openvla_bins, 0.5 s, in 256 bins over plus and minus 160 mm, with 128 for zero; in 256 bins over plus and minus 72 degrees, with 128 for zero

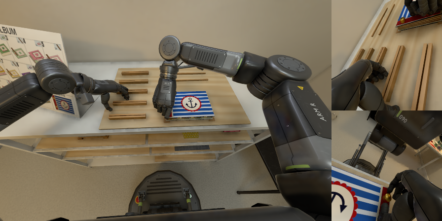R 12 4 456, -1 57 82, -20 80 -56, 14, tips 17 27 107, 17 67 108, 6 44 74, -10 40 66, -21 39 60. L -211 -34 493, -1 57 82, -67 61 -42, 69, tips 15 -4 124, 21 -89 125, 5 -89 125, -13 -89 122, -27 -92 108. Base. Head -3 47. Camera 1270, 1 -57 -82

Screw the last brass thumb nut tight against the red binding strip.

127 128 129 128 148 158 15 128 130 128 129 123 128 128 128 128 128 128 128 128 128 128 128 128 128 128 128 128 183 128 128 128 128 128 128 128 128 128 128 128 128 128 128 128 128 128 128 128 128
